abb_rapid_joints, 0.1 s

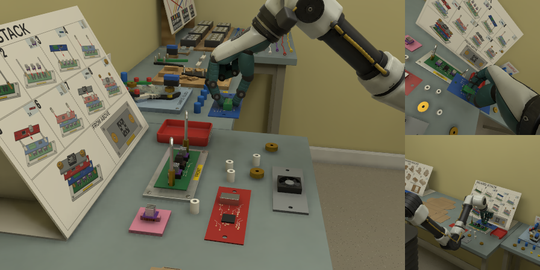R joints 32 25 102 18 -91 11, 560 -381 121, 1 -3 -100, 99 -15 1, 11, tips 15 34 124, 24 60 125, 7 60 126, -10 42 56, -22 41 51. Torso joints 290. Base. Camera 613 376 372, -1 -92 -40, -100 -1 3
MoveAbsJ [31.7,25.5,101.5,18.5,-90.7,10.6], vmax, fine, tool0;
g_MoveTo 10.8;
Set_thumb [14.8,33.7,124.5];
Set_index [23.6,59.6,124.9];
Set_middle [6.7,59.5,126.1];
Set_ring [-10.2,41.9,56.1];
Set_little [-21.6,41.0,51.1];
Set_torso [289.5];
Set_base [0.0,0.0,0.0];

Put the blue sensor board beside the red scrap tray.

MoveAbsJ [25.6,28.7,101.4,20.8,-84.4,11.7], vmax, fine, tool0;
g_MoveTo 0.0;
Set_thumb [16.9,51.2,118.6];
Set_index [22.3,51.7,122.1];
Set_middle [6.2,50.1,121.8];
Set_ring [-10.0,41.8,56.6];
Set_little [-21.2,41.0,50.9];
Set_base [0.1,0.0,0.0];
